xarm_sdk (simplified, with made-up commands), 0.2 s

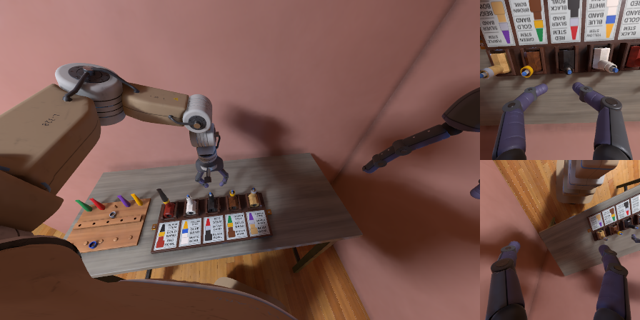R 344 -194 448, 0 0 -100, 0 100 0, 126, tips 0 -74 146, 0 74 147. L 408 252 142, 1 -1 -100, -46 89 -1, 40, tips 0 29 146, 0 -28 146. Base. Head 20 45. Camera 93 28 651, 66 24 -71, 34 -94 0
right.set_servo_cartesian([344.5, -193.9, 447.9, 179.8, 0.0, -180.0])
right.set_gripper_position(850)
right.move_thumb(0.0, -74.4, 146.1)
right.move_index(0.0, 73.7, 146.7)
left.set_servo_cartesian([407.8, 252.1, 141.9, -179.5, 0.2, -152.9])
left.set_gripper_position(271)
left.move_thumb(0.0, 28.8, 146.0)
left.move_index(0.0, -28.1, 146.4)
base.move(0.0, 0.0, 0.0)
head.move(20.0, 45.1)

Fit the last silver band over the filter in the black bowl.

right.set_servo_cartesian([344.7, -193.3, 447.9, 179.8, 0.0, -180.0])
right.move_index(0.0, 73.6, 146.8)
left.set_servo_cartesian([391.8, 306.1, 137.4, -179.8, 0.0, -152.9])
left.set_gripper_position(272)
left.move_thumb(0.0, 28.7, 145.9)
left.move_index(0.0, -29.0, 146.5)
base.move(0.1, 0.0, 0.0)
